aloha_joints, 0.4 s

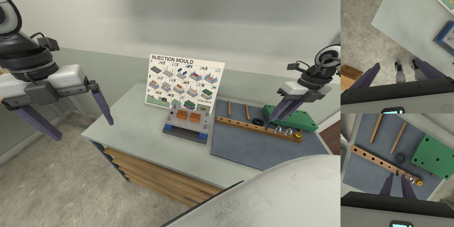R joints 92 106 -84 98 -90 97 16, 277 -606 117, 0 0 -100, -40 -92 0, 28. L joints 108 31 -88 98 108 -99 69, 436 115 223, 0 0 -100, 0 -100 0, 128. Torso joints 374. Base. Camera 145 -32 486, 65 -28 -70, -39 -92 0
[1.893, 0.540, -1.527, 1.710, 1.878, -1.736, 1.204, 1.00, 1.598, 1.847, -1.474, 1.708, -1.563, 1.692, 0.276, 0.22, 0.374, 0.000, 0.000, 0.000]

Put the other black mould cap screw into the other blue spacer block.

[1.893, 0.540, -1.527, 1.710, 1.878, -1.736, 1.204, 1.00, 1.562, 1.855, -1.531, 1.716, -1.566, 1.600, 0.276, 0.22, 0.374, 0.000, 0.000, 0.000]
